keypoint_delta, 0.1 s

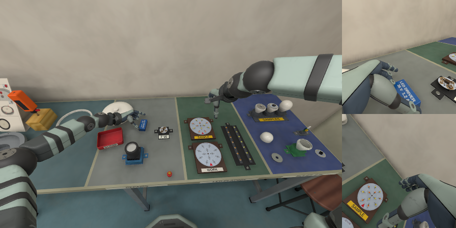R 173 382 394, 0 100 0, -7 0 100, 81, tips 13 -10 103, 18 89 104, 3 90 105, -11 90 102. L -165 558 469, 75 65 -9, -16 6 -98, 61, tips 12 10 103, 13 -89 104, 5 -36 62, -8 -33 55. Base. Camera 1455, 0 73 68, 100 0 0

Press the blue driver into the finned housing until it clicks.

R500500501 L508492506474517487498507489t500500501i500500501m500500500r500500500 B500500500
